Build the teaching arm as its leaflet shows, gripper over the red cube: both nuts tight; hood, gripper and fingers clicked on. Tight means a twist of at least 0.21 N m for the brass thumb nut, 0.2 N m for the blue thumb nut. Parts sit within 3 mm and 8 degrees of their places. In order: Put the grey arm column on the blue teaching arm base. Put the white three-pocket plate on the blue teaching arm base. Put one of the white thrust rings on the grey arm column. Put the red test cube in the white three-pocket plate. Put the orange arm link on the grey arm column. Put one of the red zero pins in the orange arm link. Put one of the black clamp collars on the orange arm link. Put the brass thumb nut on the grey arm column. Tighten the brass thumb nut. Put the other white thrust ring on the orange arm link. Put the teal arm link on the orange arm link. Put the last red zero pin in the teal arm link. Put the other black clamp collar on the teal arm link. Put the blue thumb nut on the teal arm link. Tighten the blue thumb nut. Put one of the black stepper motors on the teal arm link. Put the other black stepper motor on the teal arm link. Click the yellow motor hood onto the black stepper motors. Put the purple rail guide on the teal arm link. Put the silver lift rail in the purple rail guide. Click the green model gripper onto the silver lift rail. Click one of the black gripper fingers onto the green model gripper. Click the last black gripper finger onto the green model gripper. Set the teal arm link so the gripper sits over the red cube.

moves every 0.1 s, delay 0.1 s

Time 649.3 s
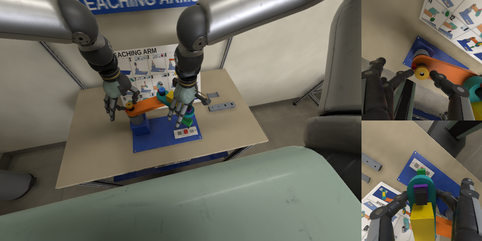C560 R505611328500600500441500419050t500465645i523587641m500533646r477578645e574510326 L446607331500600500577500564035t500527645i523417643m500474646r477414642e398504282

L498485500500499499500t500503500i500486490m500497500r500490492
L495481502499498498500t500505500i500490493m500495500r500493494
L489484507498494496500t500509500m500491500r500494495
L482489512497490493500t500511500i500496497m500489500
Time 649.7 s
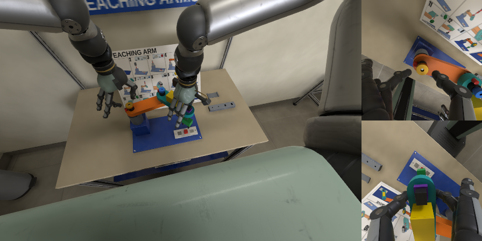C560 R505611328500600500441500419050t500465645i523587641m500533646r477578645e574510327 L444601333502600499575499566045t500532645i523400632m500470646r477406636e397502280

L477493515496487491500t500512500m500488500
L475494516495484490500t500513500m500488500r500497497
L475494516493482489500t500510500i500499499m500491500r500496497
L476495516492482489500
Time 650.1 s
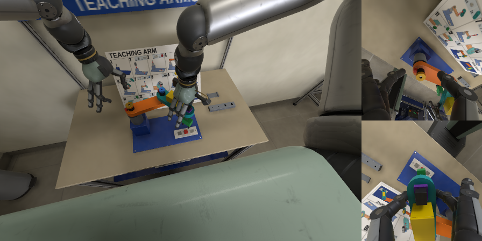C560 R505611328500600500441500419050t500465645i523587641m500533646r477578645e574510326 L434598339517598494559495581071t500545645i523398630m500456646r477404635e390506277

L477495515492484490500
L480495513493487491500r500496497
L483496512494490493500m500499500r500496496
L486497510496492496500
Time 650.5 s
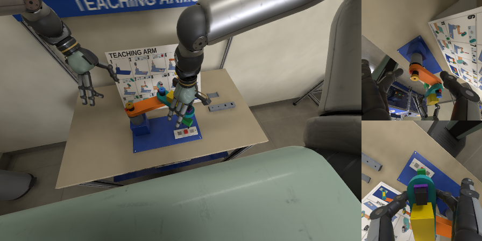C560 R505611328500600500441500419050t500465645i523587641m500533646r477578645e575510326 L425596346534593489538497592078t500549645i523398629m500453646r477400632e387511278

L490497506497495498500
L493497503498497498500
L497498501
hold
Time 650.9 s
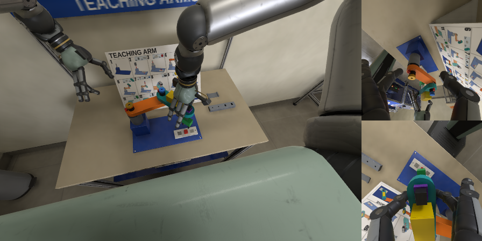C560 R505611328500600500441500419050t500465645i523587641m500533646r477578645e574510326 L420595349539591487532500595079t500549645i523398629m500452646r477398629e389513281

hold
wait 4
R500499498
R500499497
hold
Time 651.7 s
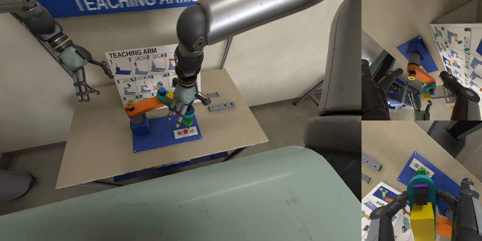C560 R505611328500600500441500419050t500465645i523587641m500533646r477578645e574510326 L420595349538591487532500595079t500549645i523398629m500452646r477398629e389513281

hold
hold
hold
Rt500518496
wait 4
Rt500509499m500485497
Rt500501500i500501500m500499500
Rt500499500m500501500
hold
Rt500499500m500501500
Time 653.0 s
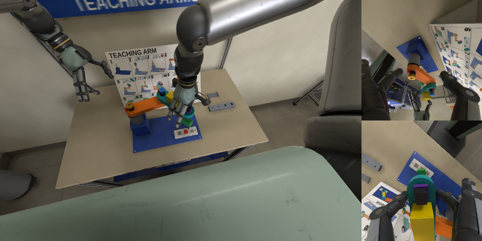C560 R505611328500600500441500419054t500463645i523587641m500535647r477578645e574510326 L420595349538591487532500595079t500549645i523398629m500452646r477398629e389513281

Ri500499501
Rt500495500i500499501m500504500r500502499
Rt500491500i500507495m500508500r500513493
Rt500489499m500510500r500514492
Rt500492500i500512490r500514492 L501499499
Rr500513491
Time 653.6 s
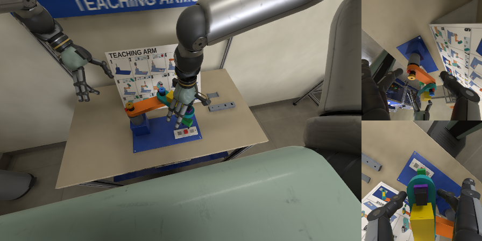C560 R505611328500600500441500419068t500457645i523590639m500542647r477587641e574510326 L420595349538591487532500595079t500549645i523398629m500452646r477398629e389513281

Ri500510492r500511492
Ri500507495
Ri500506495r500504496
Ri500504496r500503497
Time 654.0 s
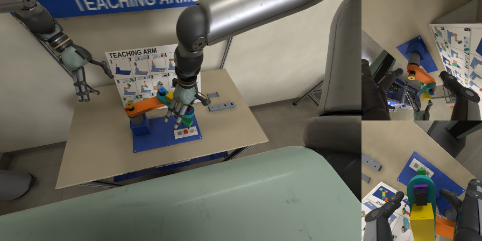C560 R505611328500600500441500419076t500452645i523598633m500545647r477600632e574510326 L420595349538591487532500595079t500549645i523398629m500452646r477398629e389513281

Rr500503497
Rr500503498
hold
R501497499r500503497
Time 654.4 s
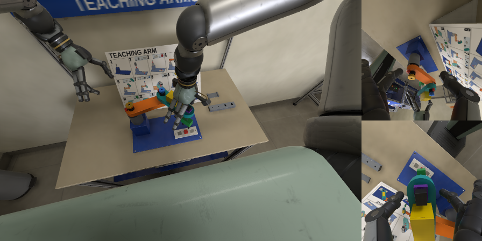C560 R505611328500600500441500419076t500452645i523602630m500546647r477600632e574510326 L421595349538591487532500595079t500549645i523398629m500452646r477398629e389513281

R501493499
R501487498
R501481498
R504478501499498501500
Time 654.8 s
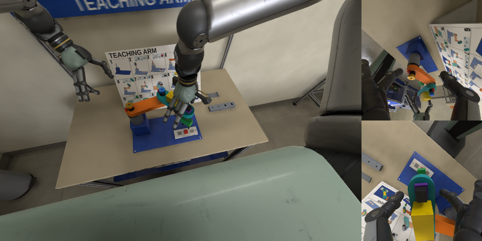C560 R505608328500600501441500419076t500452645i523602629m500546647r477602629e575509325 L421595349538591487532500595079t500549645i523398629m500452646r477398629e389513281

R511476507499495502500
R519481513499489504500e528495488
R526488518498483507500
R530494521498478508500
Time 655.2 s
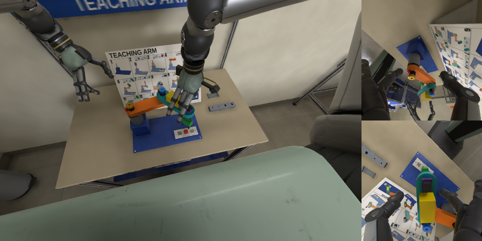C560 R509599331496600499448497415076t500452645i523602629m500546647r477603629e584505321 L421595349539591487532500595079t500549645i523398629m500452646r477398629e390513281

R532497522499475510500
R532498522499472511500
R531498522500471512500e532513486
R530497521502473512500
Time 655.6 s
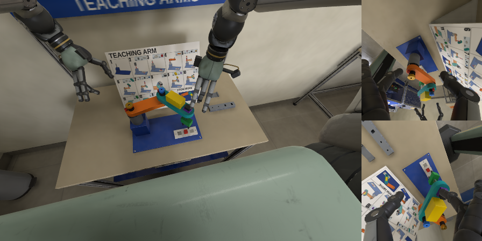C560 R522597341483598492484489402076t500452645i523602629m500546647r477603629e602512315 L420595349538591487532500595079t500549645i523398629m500452646r477398629e389513281

R528497520503476511500
R525498518503479510500
R523498516503482509500
R520498514503485507500
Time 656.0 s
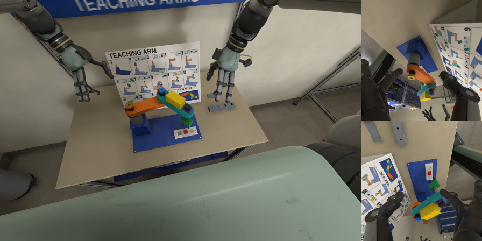C560 R534596350470594486522493403076t500452645i523602629m500546647r477603629e612517310 L420595349538591487532500595079t500549645i523398629m500452646r477398629e389513281

R516498511503489506500
R513498508502493504500
R510499506501495502500
R505499503501497501500
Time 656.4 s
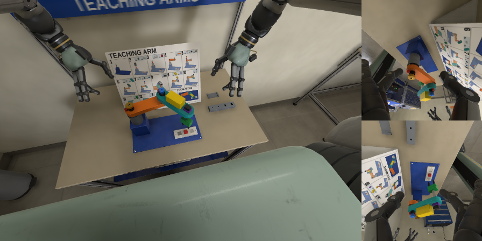C560 R541596356463592483540499408076t500452645i523602629m500546647r477603629e615519308 L420595349538591487532500595079t500549645i523398629m500452646r477398629e389513281

hold
hold
R500499498
hold
hold
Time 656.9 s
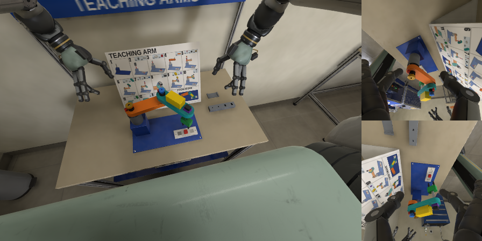C560 R543596357463591483542500409076t500452645i523602629m500546647r477603629e615519308 L420595349538591487532500595079t500549645i523398629m500452646r477398629e389513281

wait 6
R499499499
hold
hold
R499499498
hold
hold
hold
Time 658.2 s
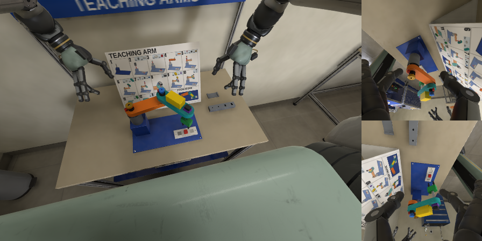C560 R542596357463591483542500409076t500452645i523602629m500546647r477603629e615519308 L420595349538591487532500595079t500549645i523398629m500452646r477398629e389513281

hold
hold
hold
hold
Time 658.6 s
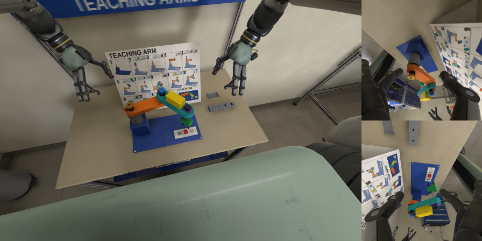C560 R542596357463591483542500409076t500452645i523602629m500546647r477603629e615519308 L420595349538591487532500595079t500549645i523398629m500452646r477398629e389513281

hold
hold
hold
hold
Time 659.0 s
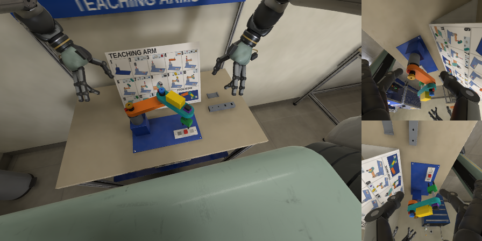C560 R542596357463591483542500409076t500452645i523602629m500546647r477603629e615519308 L420595349538591487532500595079t500549645i523398629m500452646r477398629e389513281

done
